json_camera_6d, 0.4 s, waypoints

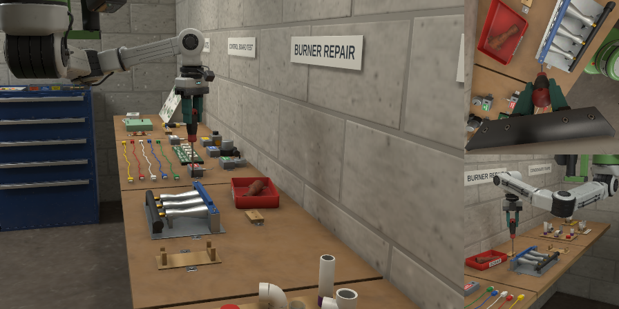R -118 -107 1407, -1 97 23, -66 17 -73, 31. Base. Camera 481, 1 -97 -23
{"arm": {"position": [-0.118, -0.107, 1.407], "rotation": [0.752, 0.159, -0.640, -0.660, 0.171, -0.732], "gripper": 0.031}, "base": [0.000, 0.000, 0.000]}

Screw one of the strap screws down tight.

{"arm": {"position": [-0.112, -0.099, 1.404], "rotation": [0.750, 0.159, -0.642, -0.661, 0.171, -0.731], "gripper": 0.000}, "base": [0.000, 0.000, 0.000]}
